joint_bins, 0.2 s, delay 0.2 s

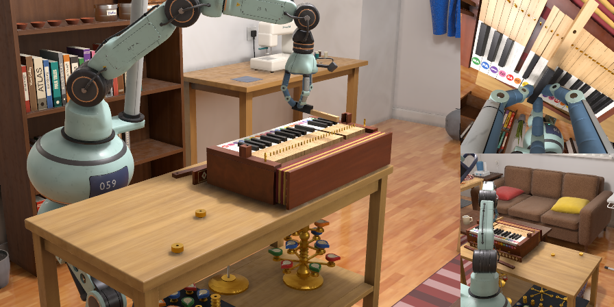R joints -40 38 54 -5 83 130, 459 386 198, -7 -1 -100, 0 -100 1, 14, tips 0 -15 147, 13 8 146, -12 8 146. Torso joints 162. Base. Camera 1543 -1056 602, -66 69 -30, 73 69 -1

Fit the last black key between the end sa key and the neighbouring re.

127 133 127 128 124 129 1 128 128 128 128 128 128 128 128 128 128 128 128 128
